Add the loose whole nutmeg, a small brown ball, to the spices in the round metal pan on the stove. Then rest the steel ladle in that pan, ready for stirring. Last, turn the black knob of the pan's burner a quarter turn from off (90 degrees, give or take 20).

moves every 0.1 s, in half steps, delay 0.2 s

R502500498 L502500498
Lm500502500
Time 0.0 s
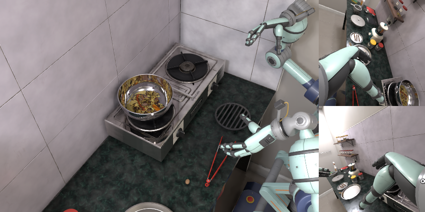C548 R591709510470561427406468512096t515488623i521606624m504606625r487607622e631766563 L552720420446547570555457572096t515512623i521394624m504394625r487393622e609733338

Li498500500m500519499r500511501
Li496500500m500544485r500542494
Li495500500m502555462r502564467
Lm502542456r503552448
Li498500500m502518468r503524455
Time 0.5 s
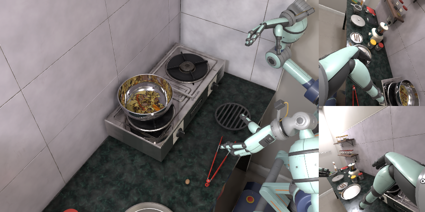C548 R591709510470561427406469512096t515488623i521606624m504606625r487607622e631766563 L552720420446547570555457572086t515512623i518395624m504427618r487422620e609733338

Lr501503475
Lm500501494r500500492
Li499500500m500500496r500500496
L500504500495504503500t500497501i500504501
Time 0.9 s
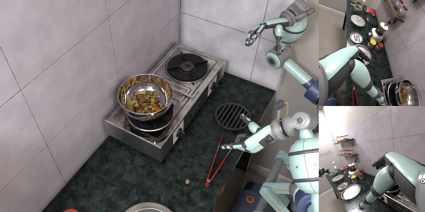C548 R591709510470561427406469512096t515488623i521606624m504606625r487607622e631766563 L552720420446547570555457572072t515512623i516395624m506456578r490460568e609733338

L494516501491510507500t500493501i500507501
L488528502484516510500t500490501i500510501
L482536501480520511500t500489500i500510500
L479540503478522513500t500491499i500510496
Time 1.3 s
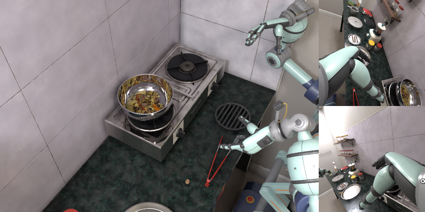C548 R591709510470561427406468512096t515488623i521606624m504606625r487607622e631766563 L551722420447548570560463571064t515507624i515401625m506456575r490460566e607735337

L479542505476522515500t500491495i500510491
R504498499 L479544505476522515500t500489488i500510487
L479542505478524515500t501488484i501509486
L479542503476524513500t500491487i500504492
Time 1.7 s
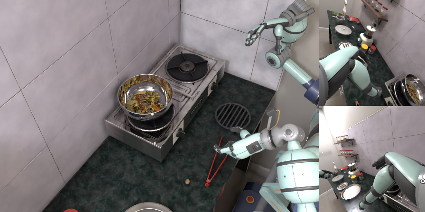C548 R591709510470561427406469512096t515488623i521606624m504606625r487607622e631766563 L546732422453556569574482565044t515494622i515415619m506456575r490460566e602742334

L479544503476522513500t500496493i500503496
L479544505478522515500t499500500i499500500
L479542505478524515500t500495499i501506498m500500498r500499499
L479542505476522515500t500498499i500500499m500500499r500499500
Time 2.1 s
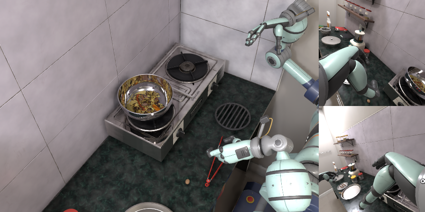C548 R591709510470561427406469512096t515488623i521606624m504606625r487607622e631766563 L541742423459563566586502552030t516484607i516422608m506456575r490460566e595751332

L479542505476522515500t500497499i500502499
L481542505476524513500t500501500i500499501r500500501
L481542503478524513500m500500501
L479544503478522515500
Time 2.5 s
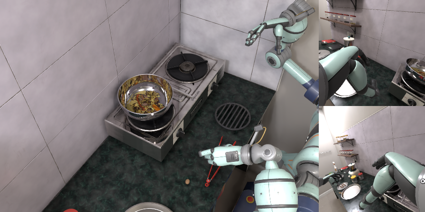C548 R591709510470561427406469512096t515488623i521606624m504606625r487607622e631766563 L536752425463571560592520534026t516481607i516424607m506456574r490459566e588762331

L479544503476522515500
L481544503476522515500
L481544503478522515500
L481544503478524513500
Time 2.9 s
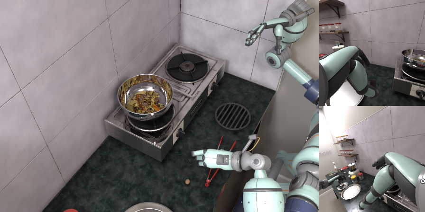C548 R591709510470561427406469512096t515488623i521606624m504606625r487607622e631766563 L530762427464577553593535512027t516482607i516424608m506456574r490459566e581775331

L481546503476524513500
L481544503476522515500
L483544504476524515500e500526502
L483544504476524515500e502524500
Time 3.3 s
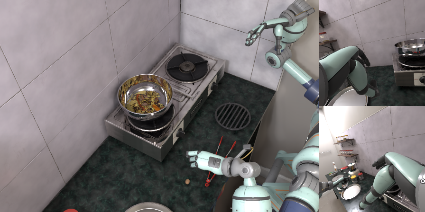C548 R591709510470561427406469512096t515488623i521606624m504606625r487607622e631766563 L525773428464582545589545488027t516482607i516424608m506456574r490459566e575790334

L485544504476524515500e502522500
L487544504476522515500
L489546507478522515500
L491546507478524515500
